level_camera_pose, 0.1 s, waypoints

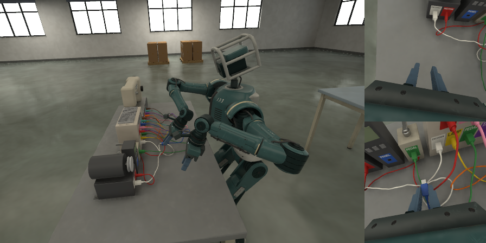R -117 590 923, -61 79 -7, -10 1 100, 17. L -6 513 627, -37 93 3, 7 0 100, 29. Base. Camera 672, -1 45 90, 100 3 0
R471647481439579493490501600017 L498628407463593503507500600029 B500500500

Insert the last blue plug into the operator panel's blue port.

R471647481439579493490501600000 L498628407462592502507500600029 B497559500
